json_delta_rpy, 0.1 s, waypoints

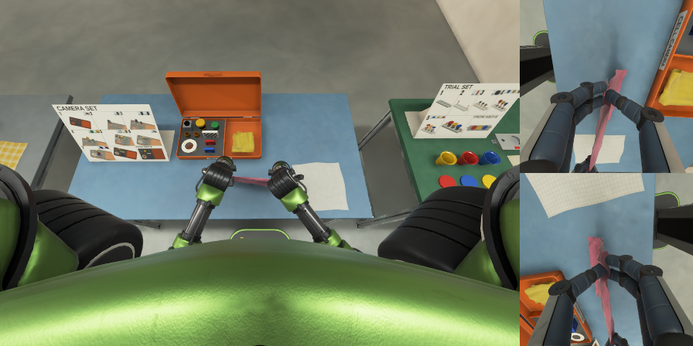R 355 -77 156, 4 0 -100, -100 9 -4, 0, tips 0 -7 143, 12 7 145, -12 6 145. L 374 130 157, 4 -1 -100, 100 2 4, 0, tips 0 7 143, 12 -7 145, -12 -7 145. Base. Head 0 69. Camera 87 0 953, 36 0 -93, 0 -100 0

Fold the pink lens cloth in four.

{"right": {"position": {"x": -1.7, "y": 3.7, "z": 40.4}, "rotation": {"roll": -0.2, "pitch": 0.7, "yaw": 0.0}, "thumb": {"thumb_x": 0.0, "thumb_y": 5.8, "thumb_z": -2.4}, "index": {"index_x": 0.0, "index_y": -5.7, "index_z": -2.3}, "middle": {"middle_x": 0.0, "middle_y": -4.4, "middle_z": -1.7}}, "left": {"position": {"x": -4.5, "y": 4.9, "z": 39.8}, "rotation": {"roll": 0.0, "pitch": 0.1, "yaw": 0.1}, "thumb": {"thumb_x": 0.0, "thumb_y": -7.2, "thumb_z": -3.2}, "index": {"index_x": 0.0, "index_y": 6.9, "index_z": -2.9}, "middle": {"middle_x": 0.0, "middle_y": 5.5, "middle_z": -2.4}}, "base": {"forward": 0.0, "left": -0.7, "turn_left": 0.0}, "head": {"pan": 0.0, "tilt": -0.1}}
